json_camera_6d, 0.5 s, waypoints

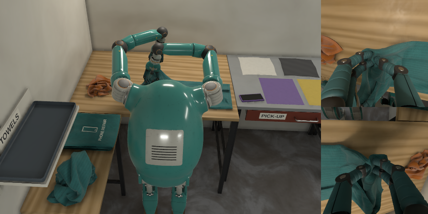R -72 -156 1954, -25 75 61, -97 -22 -12, 0, tips 0 -16 145, 12 2 146, -12 0 146. L -38 -289 2116, -21 75 63, 98 20 8, 0, tips 0 6 144, 12 -12 145, -12 -8 147. Base. Camera 2074, 0 -78 -63
{"right": {"position": [-0.072, -0.156, 1.954], "rotation": [-0.046, 0.623, -0.781, -0.967, -0.224, -0.122], "gripper": 0.000, "thumb": [0.000, -0.016, 0.145], "index": [0.012, 0.002, 0.146], "middle": [-0.012, 0.000, 0.146]}, "left": {"position": [-0.038, -0.289, 2.116], "rotation": [0.067, -0.636, 0.769, 0.976, 0.201, 0.080], "gripper": 0.000, "thumb": [0.000, 0.006, 0.144], "index": [0.012, -0.012, 0.145], "middle": [-0.012, -0.008, 0.147]}, "base": [0.000, 0.000, 0.000]}

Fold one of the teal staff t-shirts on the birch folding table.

{"right": {"position": [-0.035, -0.167, 1.932], "rotation": [-0.045, 0.620, -0.783, -0.950, -0.270, -0.159], "gripper": 0.000, "thumb": [0.000, 0.008, 0.133], "index": [0.012, -0.015, 0.136], "middle": [-0.012, -0.018, 0.136]}, "left": {"position": [-0.012, -0.301, 2.097], "rotation": [0.046, -0.639, 0.768, 0.969, 0.216, 0.122], "gripper": 0.000, "thumb": [0.000, -0.017, 0.131], "index": [0.012, 0.004, 0.138], "middle": [-0.012, 0.013, 0.136]}, "base": [0.000, 0.000, 0.000]}
